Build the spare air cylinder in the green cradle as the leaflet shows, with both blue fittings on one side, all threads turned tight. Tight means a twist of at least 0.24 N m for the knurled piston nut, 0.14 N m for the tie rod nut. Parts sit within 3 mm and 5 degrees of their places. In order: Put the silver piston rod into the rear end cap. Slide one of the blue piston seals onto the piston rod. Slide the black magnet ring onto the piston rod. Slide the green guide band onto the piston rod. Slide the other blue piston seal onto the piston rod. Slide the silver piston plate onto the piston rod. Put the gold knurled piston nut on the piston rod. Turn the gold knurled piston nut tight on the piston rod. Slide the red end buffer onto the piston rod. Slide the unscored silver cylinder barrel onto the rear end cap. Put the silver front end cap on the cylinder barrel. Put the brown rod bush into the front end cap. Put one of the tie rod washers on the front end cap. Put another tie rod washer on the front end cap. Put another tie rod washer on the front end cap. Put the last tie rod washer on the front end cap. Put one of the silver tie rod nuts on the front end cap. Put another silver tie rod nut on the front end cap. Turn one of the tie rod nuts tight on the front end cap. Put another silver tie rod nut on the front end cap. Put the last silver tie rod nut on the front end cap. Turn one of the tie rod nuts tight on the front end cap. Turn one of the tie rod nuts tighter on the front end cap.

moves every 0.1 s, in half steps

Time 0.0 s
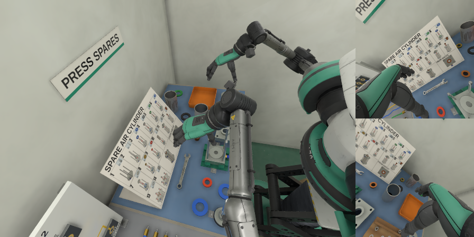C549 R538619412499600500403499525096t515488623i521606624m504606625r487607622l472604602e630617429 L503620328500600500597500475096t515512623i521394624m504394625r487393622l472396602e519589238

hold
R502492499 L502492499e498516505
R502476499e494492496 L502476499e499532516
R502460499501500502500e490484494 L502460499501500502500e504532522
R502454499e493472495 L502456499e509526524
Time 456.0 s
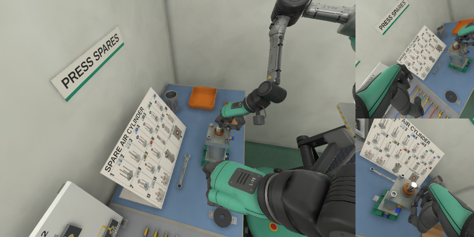C549 R535638355500600500406500535004t518534606i518562608m506543570r490540562l479539556e591555415 L517594276499600500576500435031t516485608i516421608m506457574r490460566l479461559e596565205

R498500501498430501500t499502502i500496501
R500500500498460501500t500501499i500498499r500500502
R500500500498490501500t501504496i501495496m500500498r500500498l500500498
R500500500500516500500t501508495i502492495m500500497r500500497
R502500499500536500500t500506497i501493496m500500497r500500497l501500497e484502477
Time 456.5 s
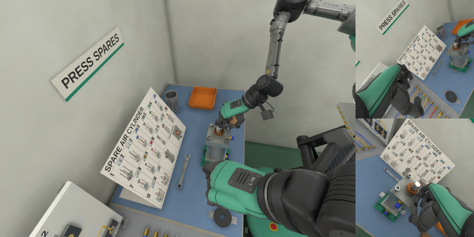C549 R535638355500600500402500519002t518535605i519561607m506544571r490540564l478539558e594554421 L516594277499600500576500435031t516485608i516421608m506457574r490460566l479461559e596565205

R502498499500560500500t500507497m500500497r500500497l501501497
R502498499499582498500t501507497i501492496m500500497r500500497e465518444
R502498499501592497500t501508496m500500497r500500497l500500498
R502498499502592499500i502491496m500500497r500500497l500500498e468526436
R502498499502592499500m500500497l500500498
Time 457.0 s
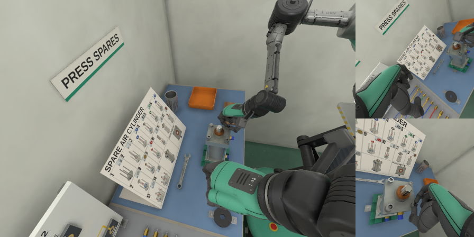C549 R535638355499600499443500582002t518535606i518560608m506544567r490540559l479540554e586559407 L517594276499600500576500435031t516485608i516421608m506457574r490460566l479461559e596565205

R502498499501592497500m500500497r500501497l500501498e477528436
R502500499501592497500
R502500499503590496500m500501498l500501498
R502500499501584497500
R503500501502570499500t501507497i500494497r500501499e494518465
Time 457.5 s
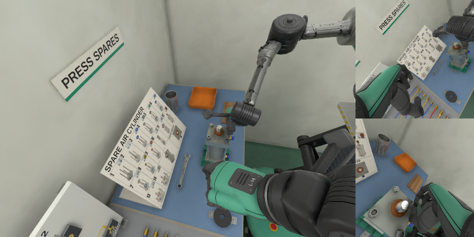C549 R536638354500600499522501598002t518535606i519559608m506545563r490541557l478541551e582568392 L516594276499600500576500435031t516485608i516421608m506457574r490460566l479461559e596565205

R503500501502540499500t500502499i500498499r500501500l500500501
R501498502500510500500t500499500i500501500m500499501r500500501
R502498504498484501500i501502500
R502500504498464501500t500498500i500502500r500499500
R499500503499440503500i500503500e504474530
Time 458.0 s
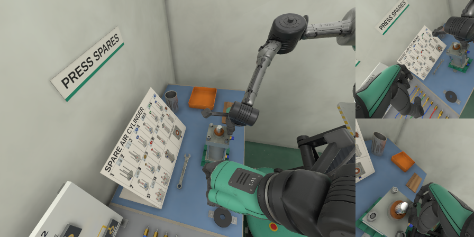C549 R536638354500600499515501599005t518533606i519561608m506544564r490541557l478541552e582567392 L517594276499600500576500435031t516485608i516421608m506457574r490460566l479461559e596565205

R499500503499418503500t500498500i500502500
R499500503498410501500t500499500e512460546
R499498503498410501500m500500504r500500502l500500502
R499498503499410503500i499500500m500500506r500501505l501497503
R501500502499408503500m500500506r500500505l501498504
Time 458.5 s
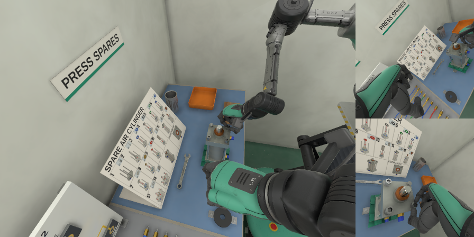C549 R535638355500600499435500576007t518531606i518563608m506543569r490541561l478540555e585558405 L517594276499600500576500435031t516485608i516421608m506457574r490460566l479461559e596564205

R497498499498410501500t500499500m500500505l500500502e530470561 Le500502500
R497498499498412501500t500502500i500497500m500500504r500499505l500500504
R498498501499418503500t500505500i501495500m500500503
R498498501499428503500t500504500e532486547 Le500502500
R500498500498458501500t500503501i500500499
